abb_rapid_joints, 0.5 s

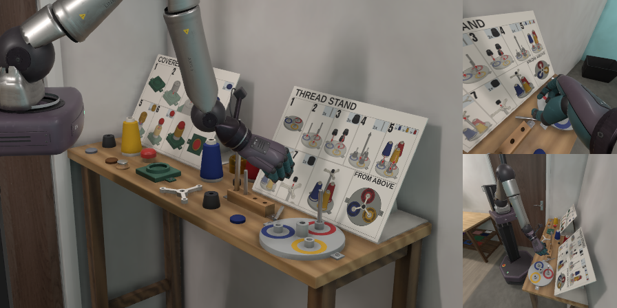R joints 3 55 7 111 -1 -36 42, 596 77 127, 30 50 -82, 86 -51 0, 13, tips 15 27 124, 15 67 126, 6 43 74, -10 40 66, -22 39 60. Torso joints 813. Base. Camera 359 -1384 674, 8 94 -32, 100 -9 0
MoveAbsJ [3.4,55.4,7.4,111.3,-1.1,-35.7,41.8], vmax, fine, tool0;
g_MoveTo 13.1;
Set_thumb [14.9,27.1,124.2];
Set_index [15.3,67.0,125.7];
Set_middle [6.2,43.5,74.1];
Set_ring [-10.1,39.9,66.3];
Set_little [-21.6,39.3,59.6];
Set_torso [812.6];
Set_base [0.0,0.0,0.0];

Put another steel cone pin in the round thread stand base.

MoveAbsJ [2.2,57.1,12.6,116.2,-14.5,-39.2,38.6], vmax, fine, tool0;
g_MoveTo 12.7;
Set_thumb [15.0,26.4,124.3];
Set_index [15.1,66.7,125.7];
Set_middle [5.7,43.1,73.6];
Set_ring [-10.2,39.8,66.3];
Set_little [-21.5,39.3,59.2];
Set_base [-0.1,0.1,0.0];
